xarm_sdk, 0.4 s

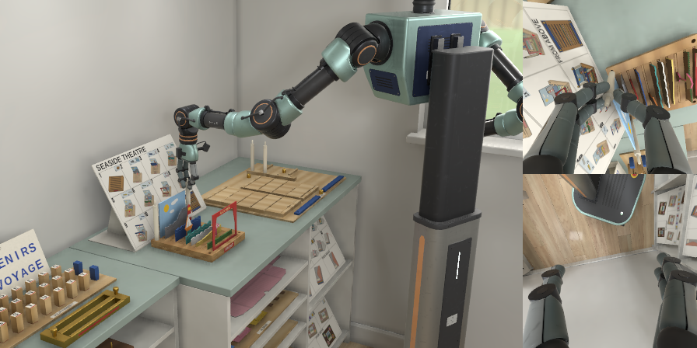R 95 -254 70, 0 0 -100, 94 34 0, 126, tips 0 -75 146, 12 74 147, -12 74 147. L 518 552 160, 6 1 -100, -100 -5 -6, 3, tips 0 12 145, 12 -8 146, -12 -8 146. Base. Camera -1297 1470 882, 79 -53 -32, -55 -83 0
right.set_servo_cartesian([94.8, -254.3, 69.8, 180.0, 0.0, 110.0])
right.set_gripper_position(850)
right.move_thumb(0.0, -74.9, 145.6)
right.move_index(11.5, 73.7, 146.7)
right.move_middle(-11.5, 73.7, 146.7)
left.set_servo_cartesian([517.5, 552.2, 160.1, -176.4, 0.4, -87.2])
left.set_gripper_position(22)
left.move_thumb(0.0, 12.2, 144.8)
left.move_index(11.5, -8.2, 146.1)
left.move_middle(-11.5, -8.1, 146.5)
base.move(0.0, 0.0, 0.0)

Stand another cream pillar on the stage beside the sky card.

right.move_index(11.5, 73.6, 146.8)
right.move_middle(-11.5, 73.6, 146.8)
left.set_servo_cartesian([518.6, 551.7, 158.1, -176.3, 0.4, -87.2])
left.set_gripper_position(0)
left.move_thumb(0.0, 3.0, 140.9)
left.move_index(11.5, -0.6, 142.6)
left.move_middle(-11.5, -0.6, 143.5)
base.move(0.0, 0.1, 0.0)
